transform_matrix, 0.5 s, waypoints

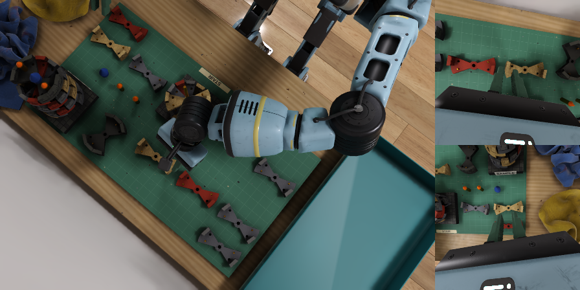R 481 -289 161, 42 9 -90, 20 -98 0, 18. L 654 72 73, 43 -5 -90, -10 -100 0, 18. Base. Camera 689 250 1080, -14 -12 -98, -63 77 -1
right matrix: 0.883 0.200 0.424 0.481 0.181 -0.980 0.086 -0.289 0.433 0.001 -0.901 0.161; gripper: 0.018
left matrix: 0.897 -0.099 0.430 0.654 -0.088 -0.995 -0.046 0.072 0.432 0.003 -0.902 0.073; gripper: 0.018
base: 0.000 0.000 0.000

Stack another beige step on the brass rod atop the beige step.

right matrix: 0.883 0.200 0.424 0.481 0.181 -0.980 0.086 -0.289 0.433 0.001 -0.901 0.160
left matrix: 0.897 -0.098 0.431 0.669 -0.086 -0.995 -0.047 0.067 0.433 0.005 -0.901 0.036
